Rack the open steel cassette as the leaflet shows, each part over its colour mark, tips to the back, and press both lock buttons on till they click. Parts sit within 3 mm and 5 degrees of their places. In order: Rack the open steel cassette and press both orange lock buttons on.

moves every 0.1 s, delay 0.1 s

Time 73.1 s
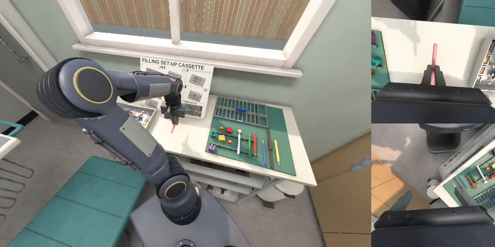C551 R612581269500600500438500579110e576535201 L483635361501600500404501527009e451538300 E552552

L438499516e501500500
L439499516e504499507
L437498517e502501512
L440497517e483510510
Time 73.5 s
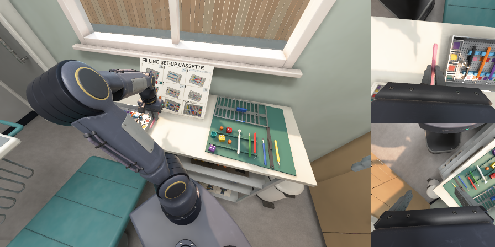C551 R612581269500600500438500579110e576535201 L455635368500600499403501526009e450538300 E552552

L441498516501499501500e468519508
L445504514
L450509513
L468517509
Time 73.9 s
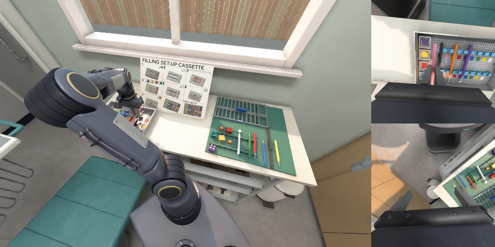C551 R612581269500600500438500579110e577535200 L430636374500600500403500525009e439546304 E552552

L486524504
L497521501
L500513500
L501506500
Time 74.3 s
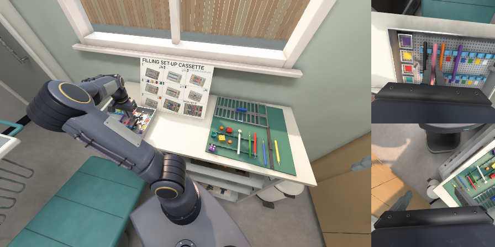C551 R612581269500600500438500579110e577535200 L421645377500600500403500525009e431553306 E552552

L500501499500500500500
hold
hold
hold
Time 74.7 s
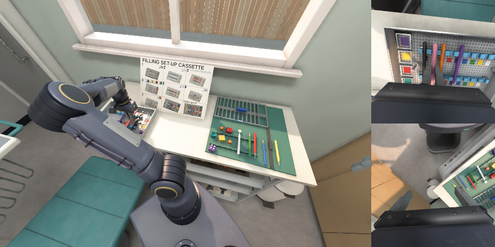C551 R612581269500600500438500579110e577535200 L421647377500600500403500525009e430554307 E552552

hold
hold
L501498498
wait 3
L500507499
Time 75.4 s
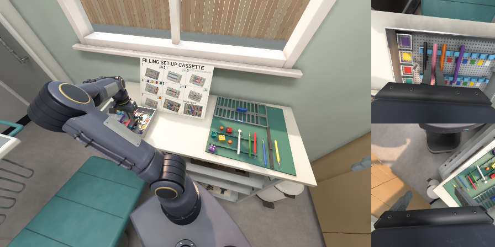C551 R612581269500600500438500579110e577535200 L422646377500600500403500525009e430554307 E552552

L500513499
L500513499
L501509499500500500505
hold
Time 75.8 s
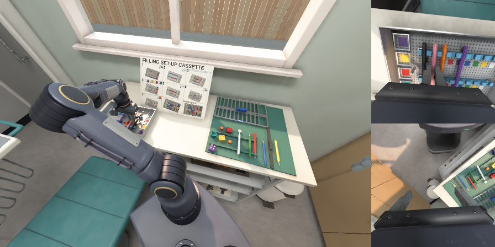C551 R612581269500600500438500579110e577535200 L421651377500600500403500525009e428556308 E552552

L500501499
hold
hold
hold
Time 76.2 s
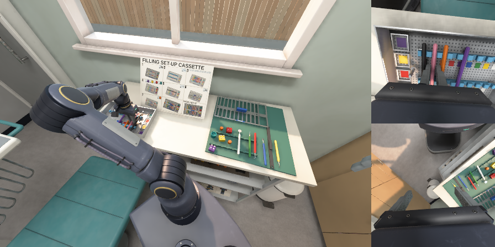C551 R612581269500600500438500579110e577535200 L421652377500600500403500525014e428556308 E552552

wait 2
L500490499
L501479499
L507464497
L516455495
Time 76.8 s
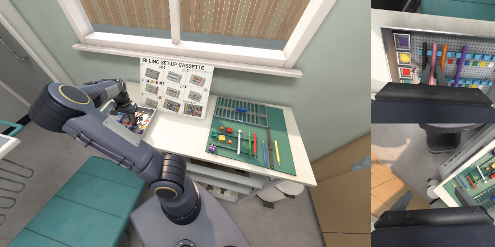C551 R612581269500600500438500579110e577535200 L422648377500600500403500525014e429554307 E552552

L534466490
L552481485500500500503
L560494483
L562500483
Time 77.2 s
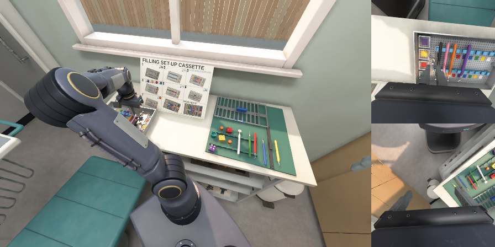C551 R612581269500600500438500579110e577535200 L436634373499600500403499525014e444542302 E552552

L563501482500501499500
L563500482e496500490
L562499483e496502496
L563499483e501500503
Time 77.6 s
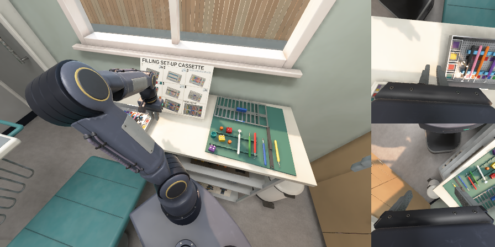C551 R612581269500600500438500579110e576535201 L463634366499600500403499526017e450538298 E552552

L561500483e506498508
L561500483500501499500e512497513
L562500483e518496516
L562499483
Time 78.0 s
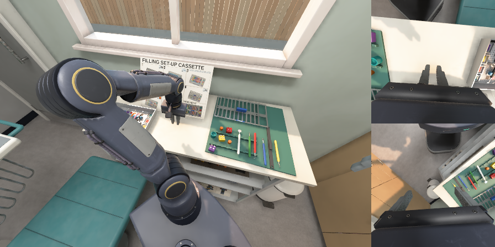C551 R612581269500600500438500579110e576535200 L490634359499600500404499526017e453537301 E552552

L562499483500501499500
L562500483
L563500483
L563499484
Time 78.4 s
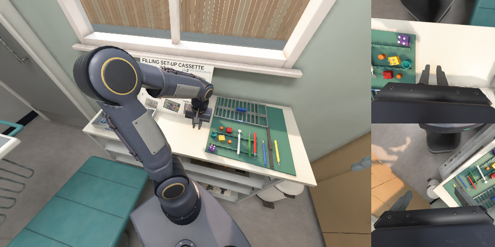C551 R612581269500600500438500579110e576535200 L517635351499600500404499527017e466535309 E552552

L562499484500501499500
L563499483
L563499483
L562500484
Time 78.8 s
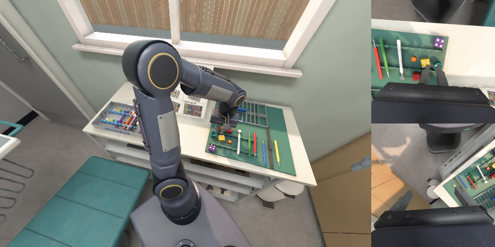C551 R612581269500600500438500579110e576535200 L544635344499600500404499528017e486534314 E552552

L560503484500501499500
L556506485
L547510488
L536514491
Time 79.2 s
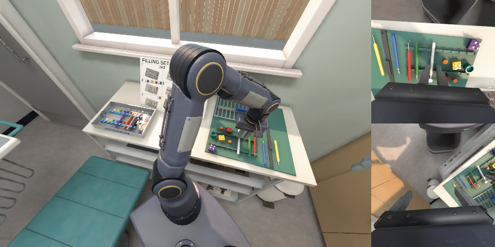C551 R611581269500600500438500579110e576535200 L570636337499600500404499529017e507537314 E552552

L520513495
L509511498
L502506500
hold
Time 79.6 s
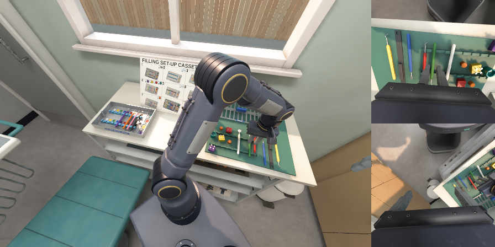C551 R611581269500600500438500579110e576535200 L581642334500600500404500529017e518541314 E552552

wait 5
L499500500
hold
hold
L499499500
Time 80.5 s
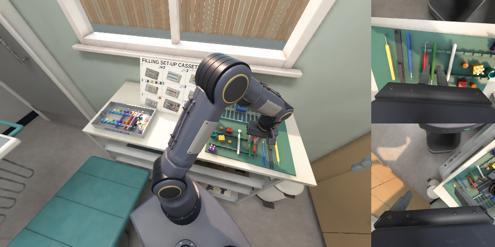C551 R611581269500600500438500579110e576535200 L581643335500600500404500529017e518541314 E552552

L499501500
L499509500
L499517499
L499518499
L499513499
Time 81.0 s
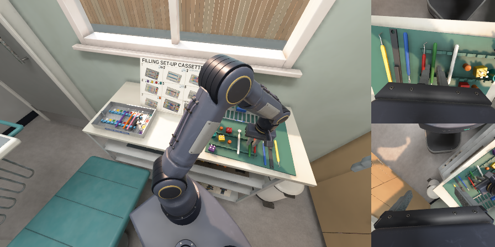C551 R611581269500600500438500579110e576535200 L581648335500600500404500529017e520543315 E552552

L499507500
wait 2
L499499499500500500490
L499500499
hold
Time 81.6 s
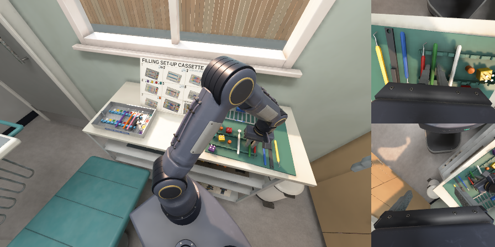C551 R611581269500600500438500579110e576535200 L581651335500600500404500529017e522544316 E552552

hold
hold
hold
L499500500501500500497
hold
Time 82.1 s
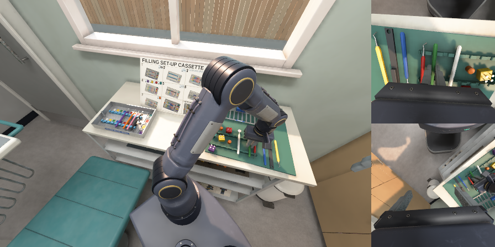C551 R611581269500600500438500579110e576535200 L581651334500600500404500529009e522544316 E552552

hold
L499490500
L497479500
L486467503
